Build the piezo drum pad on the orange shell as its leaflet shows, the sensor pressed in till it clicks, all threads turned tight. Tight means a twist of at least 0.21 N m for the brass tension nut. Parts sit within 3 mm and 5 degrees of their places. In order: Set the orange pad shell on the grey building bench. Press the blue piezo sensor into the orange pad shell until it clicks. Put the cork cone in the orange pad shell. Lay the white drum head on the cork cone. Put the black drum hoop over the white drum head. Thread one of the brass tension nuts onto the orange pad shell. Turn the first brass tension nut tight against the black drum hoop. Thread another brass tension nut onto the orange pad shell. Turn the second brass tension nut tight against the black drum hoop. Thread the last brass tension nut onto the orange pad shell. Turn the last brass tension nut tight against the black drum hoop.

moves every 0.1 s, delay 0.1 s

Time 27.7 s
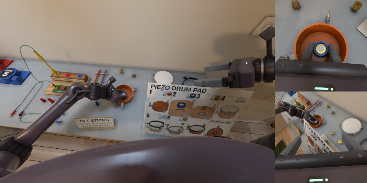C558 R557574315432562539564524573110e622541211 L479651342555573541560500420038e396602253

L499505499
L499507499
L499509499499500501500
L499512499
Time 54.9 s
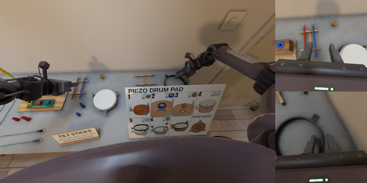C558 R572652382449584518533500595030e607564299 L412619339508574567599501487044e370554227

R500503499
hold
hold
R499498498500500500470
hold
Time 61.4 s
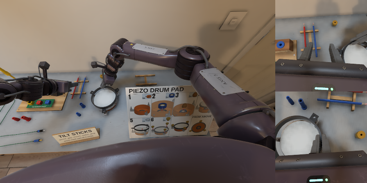C558 R446638346448584486473500596004e546564318 L412619339508574567599501487044e370553227

R501504499
R501504499
R502504499
R502503498
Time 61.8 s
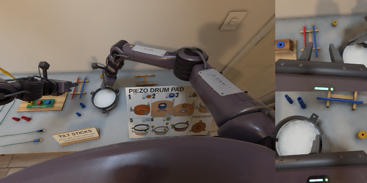C558 R446640346448584486473500596004e545565318 L412619339508574567599501487044e371553227

R501503499
R501504499
R501504498
R502503499
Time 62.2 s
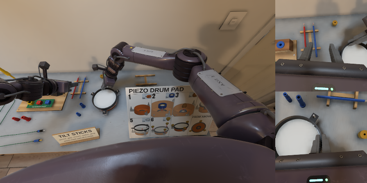C558 R446642346448584486473500596004e545566318 L412619339508574567599501487044e370553227

R502504499500501500500
hold
R502499499500500500500
hold
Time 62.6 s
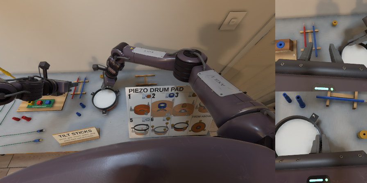C558 R446642346447584486474499596004e545566318 L412619339508574567599501487044e370554227

hold
hold
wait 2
R501500498500500500516
hold
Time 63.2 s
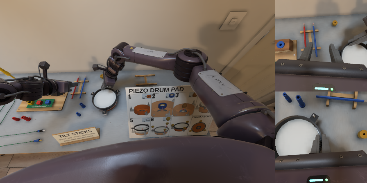C558 R446642346447584486474499596004e546566318 L412619339508574567599501487044e370553227

hold
hold
R501499499
hold
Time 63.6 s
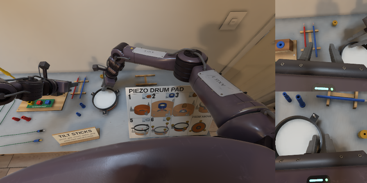C558 R446642346448584486474499596020e546566318 L412619339508574567599501487044e371553227

hold
hold
R506486499
R514474499501499498528
R531476497503497493500
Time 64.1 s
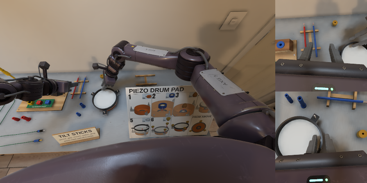C558 R447638346448584486474499596020e547565318 L412619339508574567599501487044e371553227

R547486492504495488500
R556495490505494485500
R558501489506494484500
R558503489506494484500
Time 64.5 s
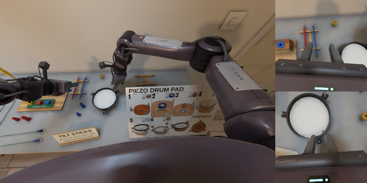C558 R468633343465593490466498594036e557557320 L412619339508574567599501487044e370553227

R558504489506493483500e516475499
R558505489506493483500e513467499
R555507490506494484500e510471498
R542517492504495488500e502483498
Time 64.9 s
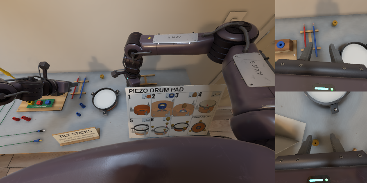C558 R493636338490599497457498590048e567547320 L412620339508574567599501487044e370554227

R528526495502497492500e498499500
R514526498501498496500e495508501
R504523499e494510502
R502514498e495511501
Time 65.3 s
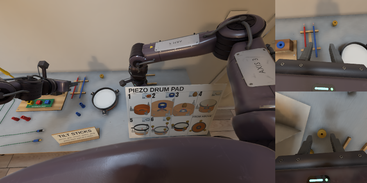C558 R503647337500600500452500588048e567544320 L412619339508574567599501487044e370553227

Re498504501
Le500500502
R501499500
hold
